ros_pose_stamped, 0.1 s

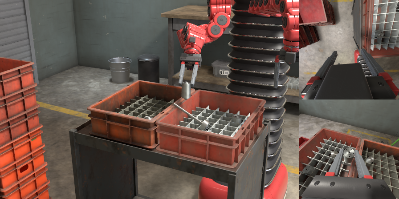R 749 -57 1010, 82 22 -53, 25 -97 0, 35. L 646 301 1017, 0 0 -100, 0 -100 0, 80. Camera 2069 532 1493, -81 -46 -36, -49 87 -2
right_pose: {position: {x: 0.7487, y: -0.0575, z: 1.0098}, orientation: {x: -0.868, y: -0.111, z: -0.479, w: 0.064}}
right_gripper: {position: 0.0351}
left_pose: {position: {x: 0.6460, y: 0.3007, z: 1.0172}, orientation: {x: 1.000, y: 0.000, z: -0.002, w: 0.000}}
left_gripper: {position: 0.0800}

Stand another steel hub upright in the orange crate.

right_pose: {position: {x: 0.7490, y: -0.1210, z: 1.0053}, orientation: {x: -0.870, y: -0.085, z: -0.484, w: 0.047}}
right_gripper: {position: 0.0198}
left_pose: {position: {x: 0.6458, y: 0.3002, z: 1.0173}, orientation: {x: 1.000, y: 0.000, z: -0.001, w: 0.000}}
